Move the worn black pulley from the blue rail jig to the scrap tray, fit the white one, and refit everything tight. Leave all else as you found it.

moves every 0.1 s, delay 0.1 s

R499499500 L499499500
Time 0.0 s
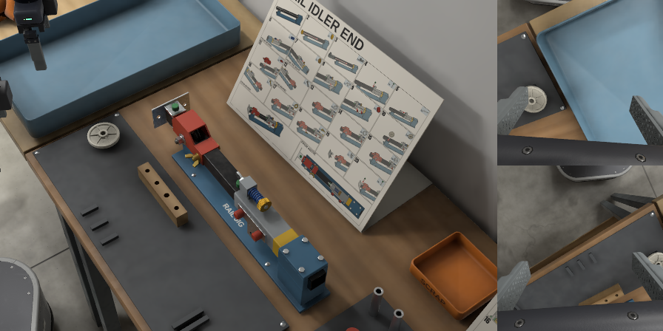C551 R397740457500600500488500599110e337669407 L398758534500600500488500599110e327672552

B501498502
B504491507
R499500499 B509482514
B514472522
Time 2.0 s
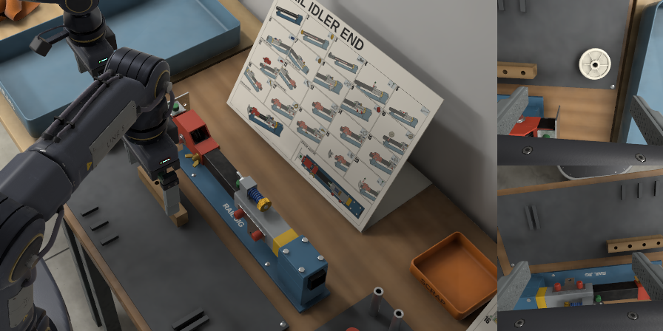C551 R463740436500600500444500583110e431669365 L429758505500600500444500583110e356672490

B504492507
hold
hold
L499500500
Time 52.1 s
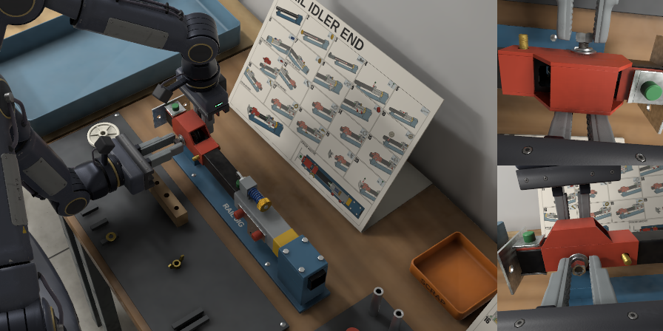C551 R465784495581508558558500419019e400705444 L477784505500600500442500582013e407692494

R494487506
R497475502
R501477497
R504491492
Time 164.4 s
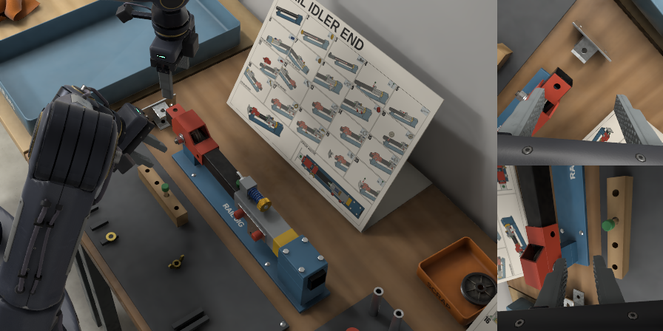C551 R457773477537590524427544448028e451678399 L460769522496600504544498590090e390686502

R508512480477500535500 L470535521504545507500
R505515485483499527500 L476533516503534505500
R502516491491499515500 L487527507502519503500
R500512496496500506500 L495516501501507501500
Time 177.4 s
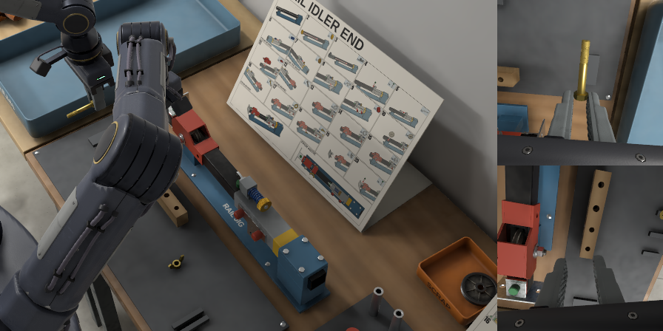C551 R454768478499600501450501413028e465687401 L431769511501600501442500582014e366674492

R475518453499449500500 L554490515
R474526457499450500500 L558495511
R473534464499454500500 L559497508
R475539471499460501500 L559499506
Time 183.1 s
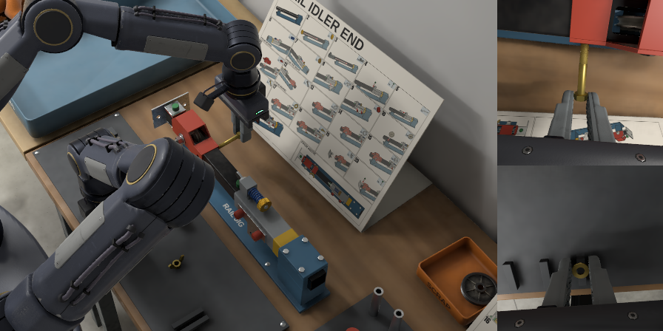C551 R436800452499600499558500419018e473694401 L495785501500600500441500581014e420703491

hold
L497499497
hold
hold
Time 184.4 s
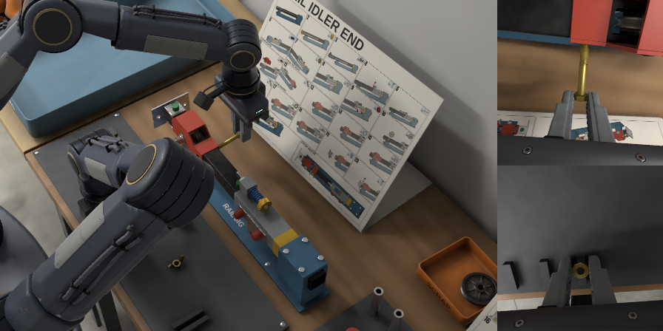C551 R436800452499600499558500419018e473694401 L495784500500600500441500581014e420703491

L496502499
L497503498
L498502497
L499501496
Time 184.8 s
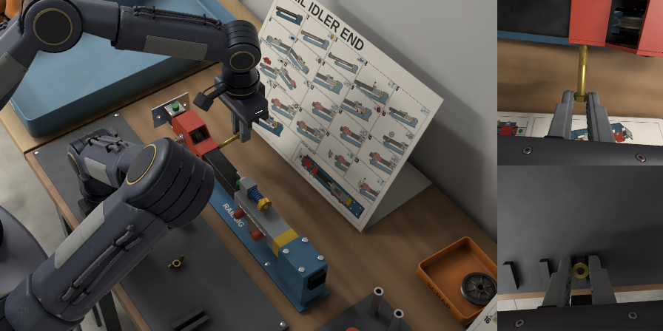C551 R436800452499600499558500419018e473694401 L495785500500600500441500581014e420703491

L499499496
L498498496
L498498498
L497499499
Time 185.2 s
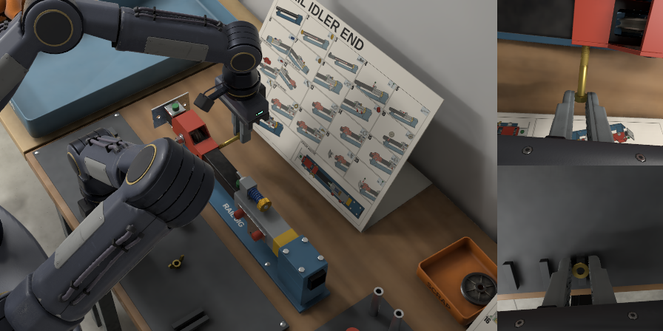C551 R436800452499600499558500419018e473694401 L495785500500600500441500581012e420703491

hold
hold
hold
R499494499 L496499497
R500486500501500499500 L494499496
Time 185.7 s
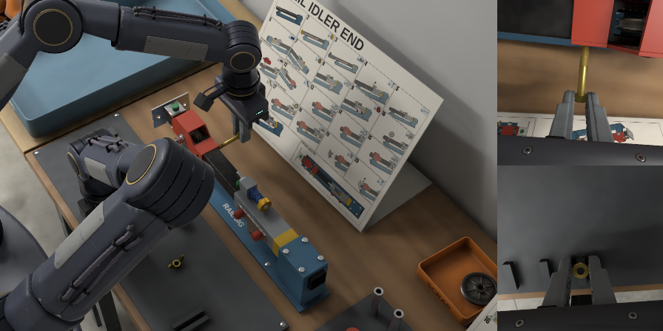C551 R436800452499600499558500419018e474694401 L495785500500600500441500581012e420703491

R505474505505500494500 L490500493
R512466511510501486500 L486500490
R522464519518501473500e468470489 L483500488
R530467527525500462500e462473502 L481500487
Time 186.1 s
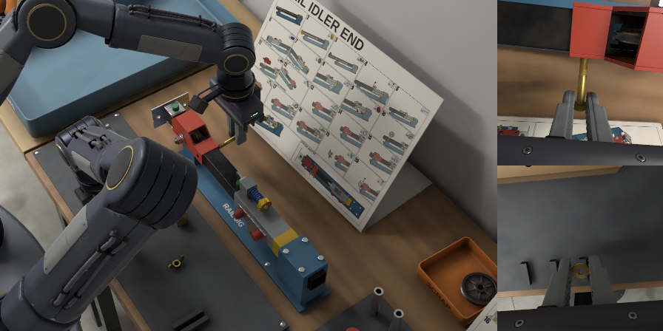C551 R442787456519597513557500418018e465684395 L492784498501600501441500581013e417699491

R533473531529500457500e465485522 L482501487
R533479532530500456500e472500544 L483500487
R530492530529500459500e480521569 L486501489
R528502529529499459500e481543589 L488501491
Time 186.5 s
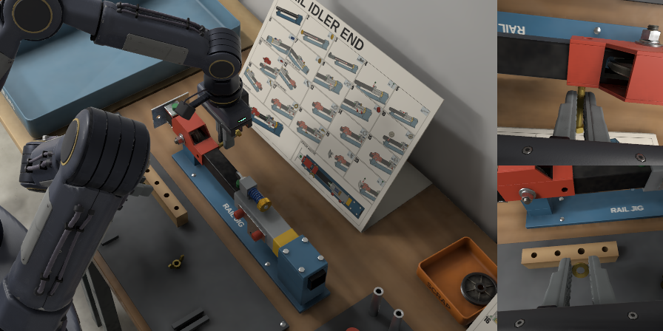C551 R456779469567559546557499418018e453683410 L487784495502600501441500581008e413695490

R525509528527499462500e481560592
R524511525524499466500e472564580
R521509520517499475500e469547554 L493502494
R516506514509499486500e473525529
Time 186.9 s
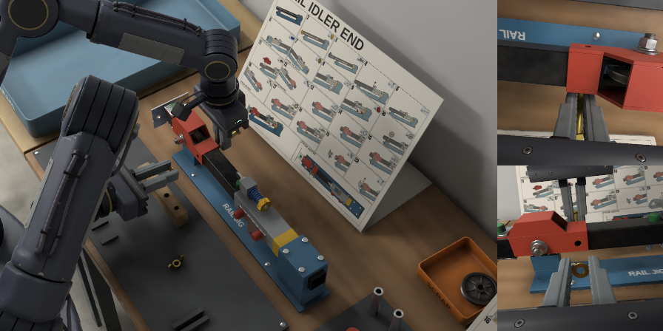C551 R465782479581510557557500418018e446701436 L486784494502600501441500581007e413694490

R510503507e485508510
Re494502503
R501501499500500500500 L495503495
hold
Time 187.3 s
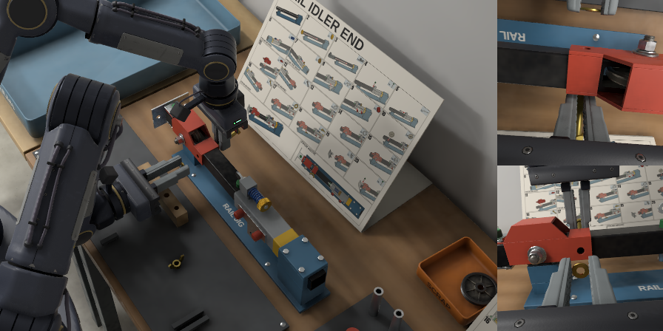C551 R468784482581501558558500419018e438707444 L486784494502600501441500581007e413694490

hold
L496502496
L497501497499501502500
L500499499
L503498502
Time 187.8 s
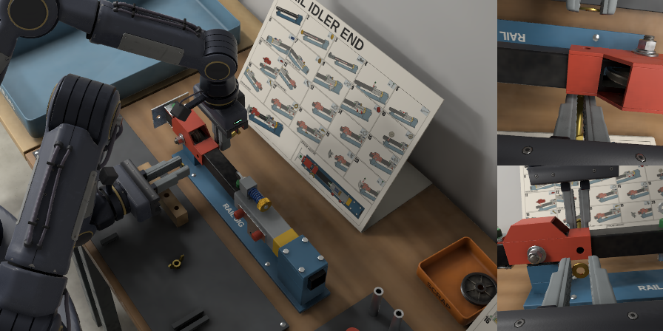C551 R468784482581501558558500419018e438707444 L486784494501600500442500581007e413695490

L508496506
L513494509
L514494509
R500499499 L511495507
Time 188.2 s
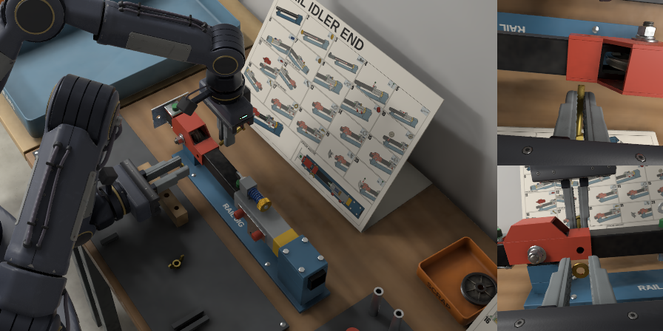C551 R468784482581501558558500419018e438707444 L490782497499600500442500582007e416698490

L507496504
hold
hold
L499501499
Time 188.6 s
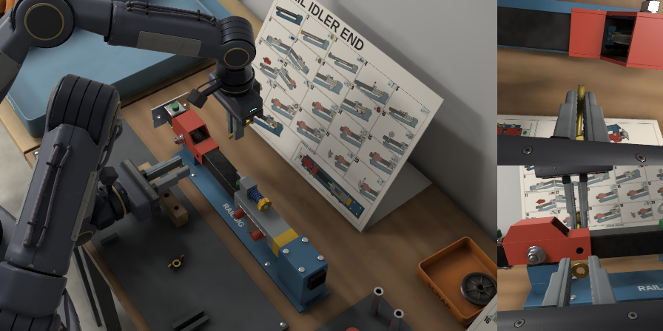C551 R469784482581501558558500419018e438707444 L492781498500600500442500582007e418700490

L499507499496500505500
L499516499492500511500
L500523499489500515500
L499526499489501517500
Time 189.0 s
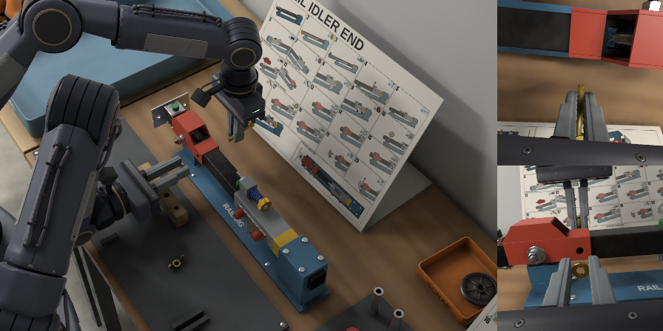C551 R469784482581501558558500419018e438707444 L492784498493600494442500582007e422705491

L498526499489501516500
L498527499492500511500
L498526498496500506500
L498520498499500503500
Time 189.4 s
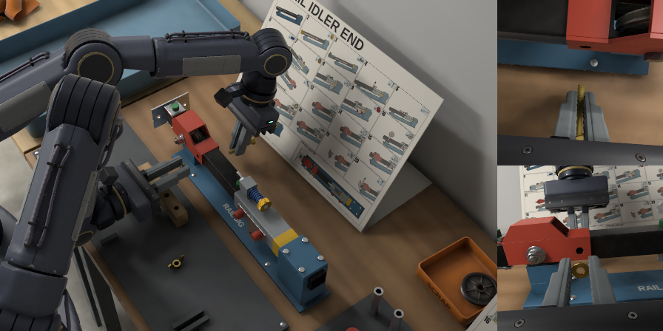C551 R469784482581501558558500419018e438707444 L492797498471593479443501582007e434732491

L499511499500500501521
L499505500
hold
hold
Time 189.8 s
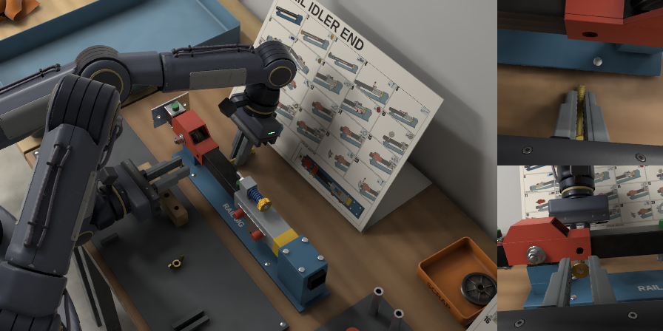C551 R469784482581501558558500419018e438707444 L492801498469593479443500582007e435735490

hold
hold
L499498498
L501493500501500499500
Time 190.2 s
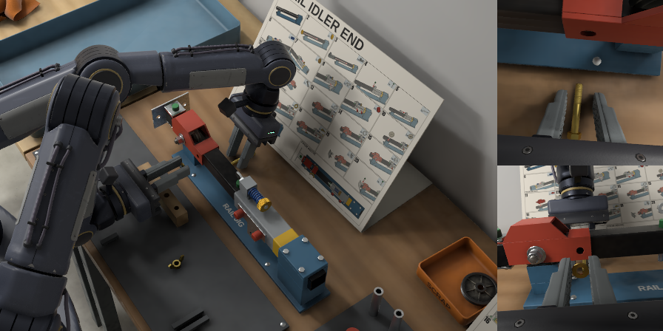C551 R469784482581501558558500419018e438707444 L492801498470593479443500582028e435735490

L503488502503500496500
L510485507508500488500
L516485511513500481500
L518486512515500478500
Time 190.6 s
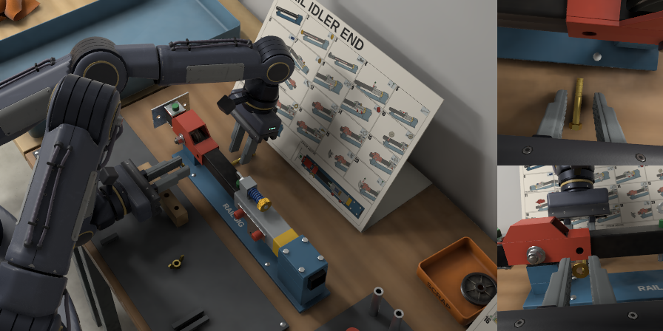C551 R469784482581501558558500419018e438707444 L494798500476596484443500582028e433728491

L517489511514500479500e479460503
L511493508510500485500
L505496504
hold
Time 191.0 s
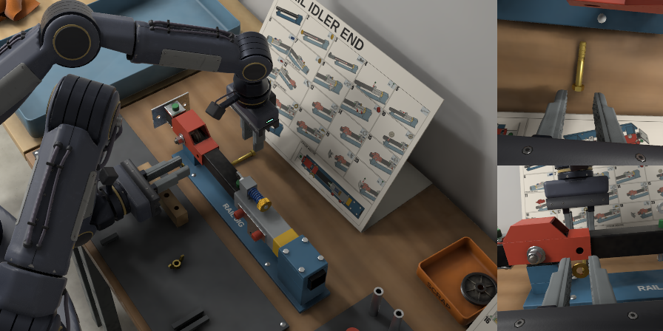C551 R469784482581501558558500419018e438707444 L501794505504600503443500582028e425710492

hold
L500500499
L500504498
L501509498500501500500
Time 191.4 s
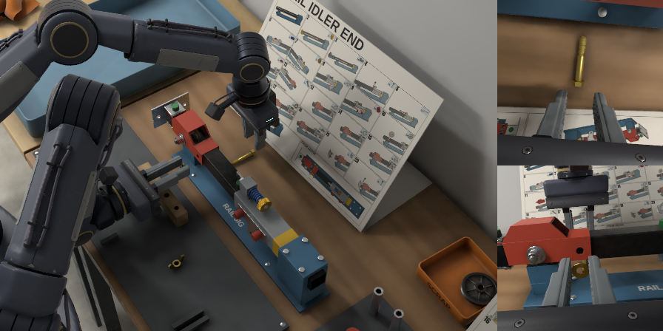C551 R469784482581501558558500419018e438707444 L501794505504600503443500582028e425711492

L501515498500502500500
L501518499
L500516499500501500500
L500510499
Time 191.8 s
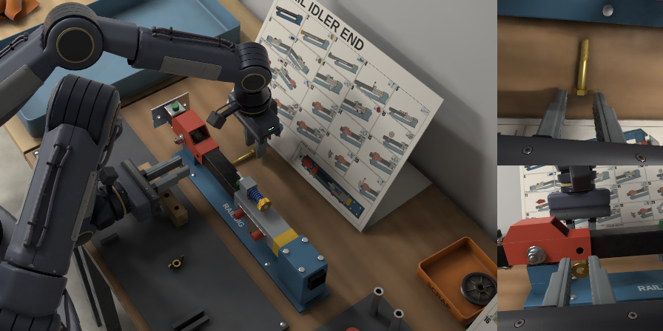C551 R469784482581501558558500419018e438707444 L502801504504600503444500583028e427714492

L499504499
hold
hold
L500499499500500500472
hold
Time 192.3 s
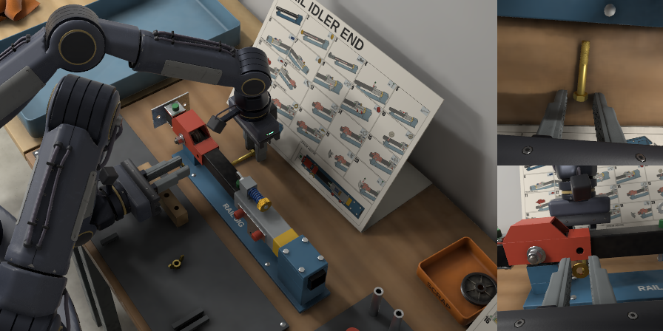C551 R469784482581501558558500419018e438707444 L502802504504600503445500583028e427715492

hold
hold
hold
hold
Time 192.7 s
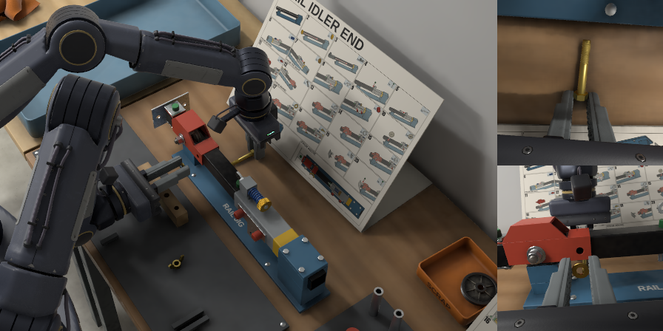C551 R469784482581501558558500419018e438707444 L502802504504600503445500583014e427715492

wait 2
L499496499
L498490499
L496480498
L494471498499499502500
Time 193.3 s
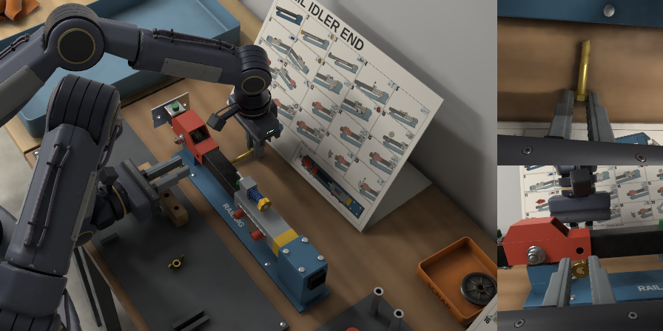C551 R469784482581501558558500419018e438707444 L502799504504600503445500583014e426713492

L492464497498498503500
L491462496498498503500
L491465494498499502500
L493470495499499502500
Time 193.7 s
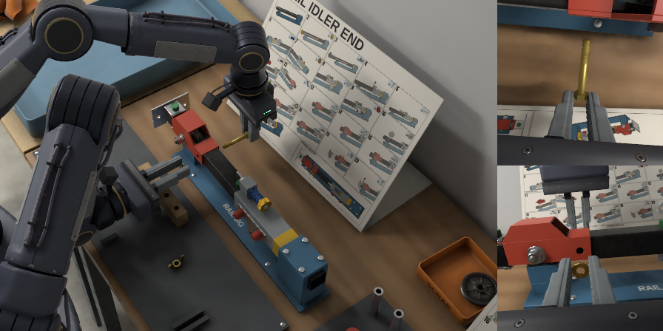C551 R469784482581501558558500419018e438707444 L499786503501600501443500582014e423708491

L495477496
L496485497
L497492498
hold
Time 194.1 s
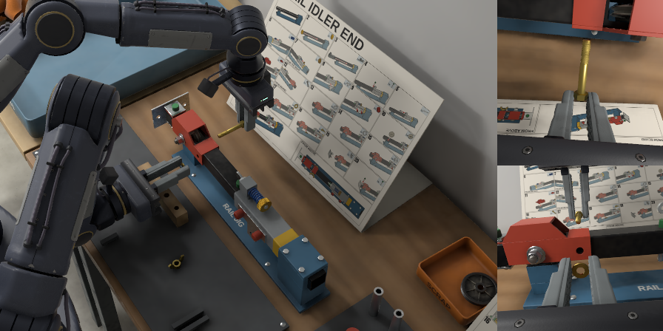C551 R469784482581501558558500419018e438707444 L497777502500600500442500582014e421703490

hold
hold
L499504499
L499509499500500499500
L499514499501500499500
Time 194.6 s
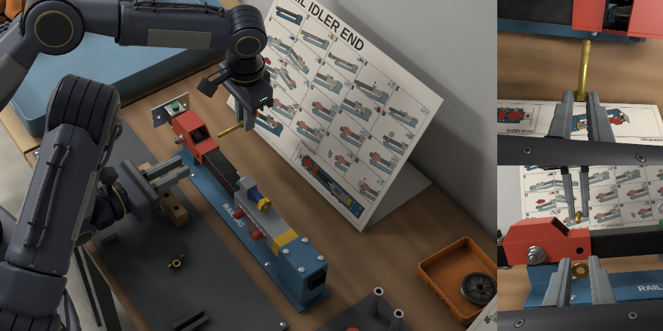C551 R469784482581501558558500419018e438707444 L497779502500600500442500582014e421704490

L498516498
L498513498
L498508499500499499500
L499502499
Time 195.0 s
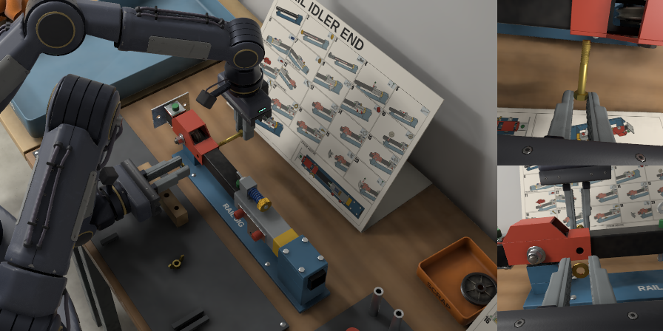C551 R469784482581501558558500419018e438707444 L497784501501600501442500582014e421704491

hold
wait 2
L499499499
L497499498
L496499497
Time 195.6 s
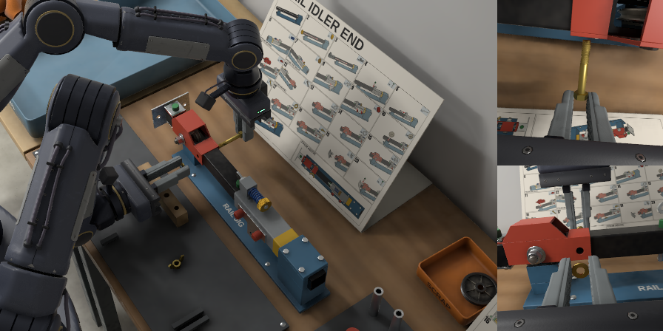C551 R469784482581501558558500419018e438707444 L496785501501600501441500581014e420703491

L495499496
hold
L497499498
L498499498
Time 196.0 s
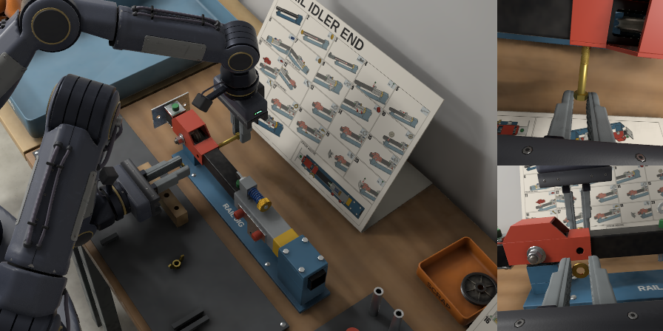C551 R469784482581501558558500419018e438707444 L495785500502600501441500581014e420702491

hold
hold
hold
L497499498
L494499496
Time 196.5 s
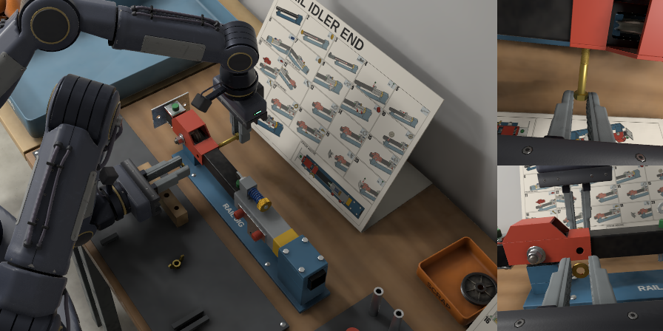C551 R469784482581501558558500419018e438707444 L495785500501600501441500581014e419702491

L490499493
L488500491
L487499491
L488499491
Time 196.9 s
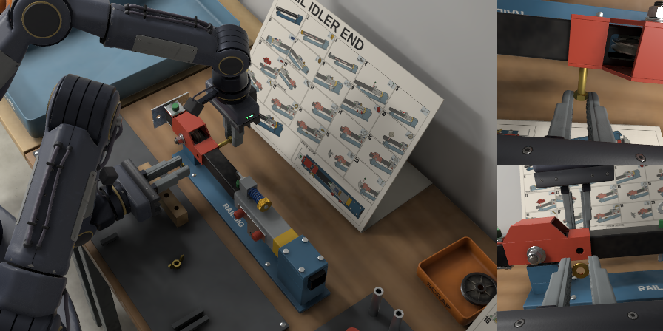C551 R469784482581501558558500419018e438707444 L491785497502600501441500581014e417699490

L491499493
L494500495500500501500
L497499498
L498499499
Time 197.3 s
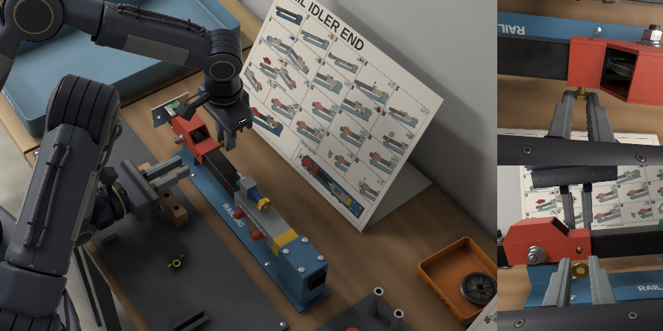C551 R469784482581501558558500419018e438707444 L488785495501600501442500581014e415696490

hold
hold
L497499497
L494499496
L493499495
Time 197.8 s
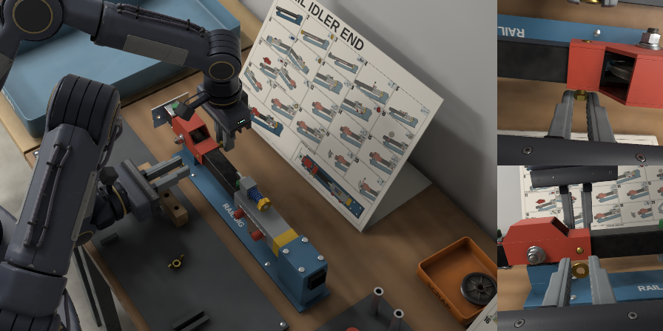C551 R469784482581501558558500419018e438707444 L487785494501600501442500581014e414695490

L493499495
hold
L498499498
hold
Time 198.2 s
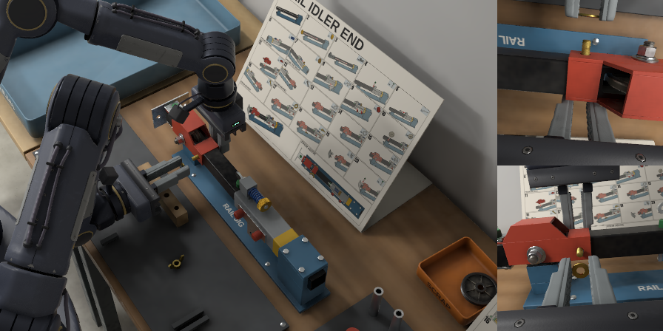C551 R469784482581501558558500419018e438707444 L485785493501600501442500581014e413694489

hold
R501497501
R504495502
R506494504
R507494505
R507496504
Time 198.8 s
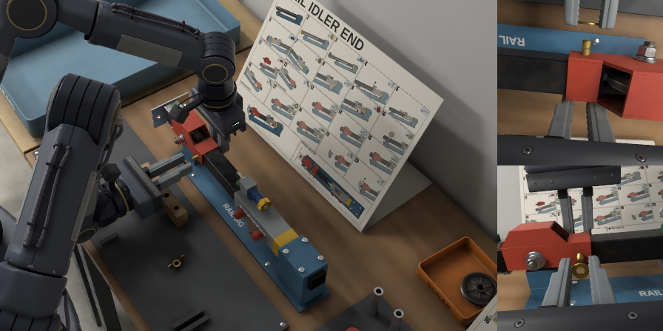C551 R470782483581501558558500419018e439706443 L485785493501600501442500581014e413694489

R506498503
R504499502
R502499501
R501499500
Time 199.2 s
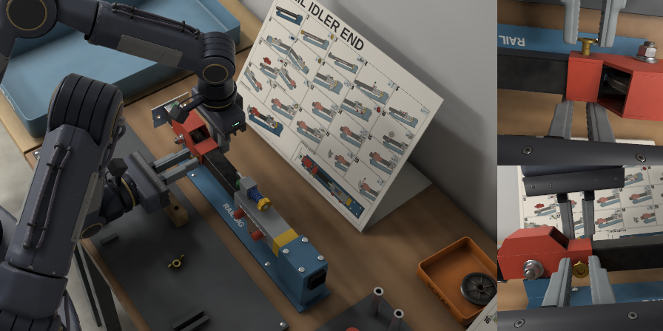C551 R473781485581501558558500419018e440704442 L485785493501600501442500581014e413694489

hold
hold
hold
R500500500
R502500501
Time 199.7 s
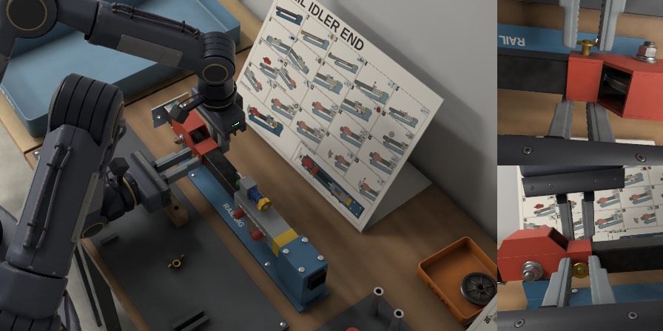C551 R473781485581501558558500419018e440705442 L485785493501600501442500581014e413694489

R503499502
R503499502500501500510
R501499501500501500506
R500500499500500500500
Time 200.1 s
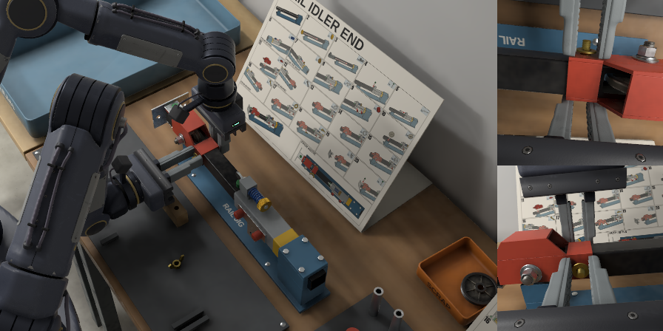C551 R475781486582501557557500418018e441705441 L485785493501600501442500581014e413694489

hold
hold
hold
hold
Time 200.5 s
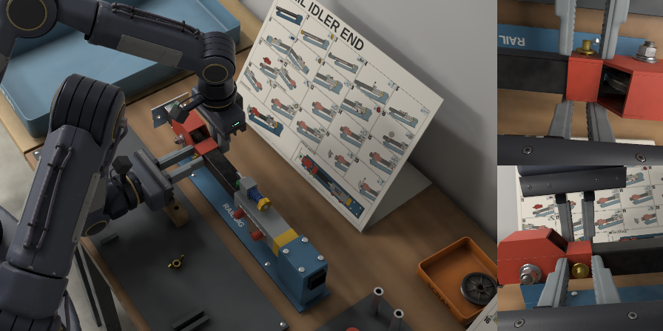C551 R475782486582501558558500418024e441705441 L485785493501600501442500581014e413694489

hold
R493499495
R487499489499500501505
R482496477494500509500
R481493465488500518500
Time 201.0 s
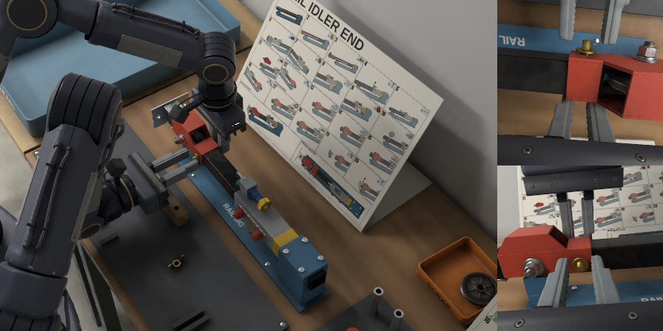C551 R470781481582507557558500418024e440701439 L485785493501600500442500581014e413694489

R485491458483501526500e520443432 L499499499
R488491455479501530500e535444407
R491492456478500532500e536455394
R494496460478499531500e520467401
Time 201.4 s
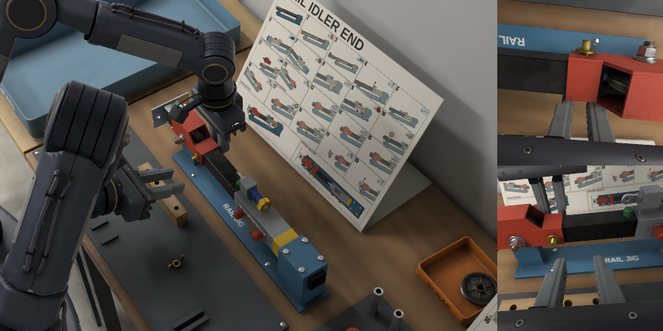C551 R466778466573546550557500418029e447684417 L485785493501600501442500581014e413694489

R495501465479499530500e503478419
R496504469480500530500e501489437
R498508471481500530500e508499456
R502513472480500531500e517507472
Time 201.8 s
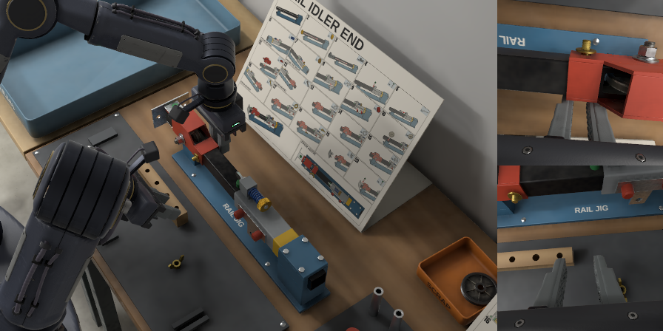C551 R464779452546583531557499418029e452674383 L485785493501600501442500581014e413694489

R503517473479500532500e528515487
R503522472478500534500
R502524473479500532500
R501523482487499521500
